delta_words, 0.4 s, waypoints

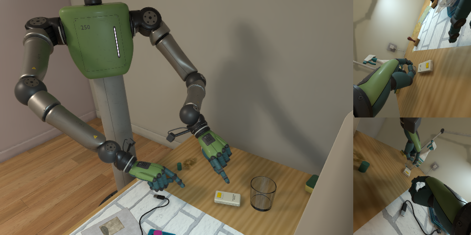R -76 603 623, 35 92 -17, 91 -37 -20, 0, tips 33 78 94, 29 110 122, 6 40 64, -10 37 59, -21 37 55. L 122 569 676, 43 90 -8, -27 22 94, 0, tips 33 -78 95, 29 -110 122, 5 -40 65, -10 -37 59, -22 -38 55. Camera 1387, -3 47 88, 100 6 0

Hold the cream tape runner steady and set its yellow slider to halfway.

Rt500500500i500500500m500500500r500500501l501500500 L down 24 near 14 tipaway 5 cw 2 tipright 6t500500500m500500500r500500500l500500500
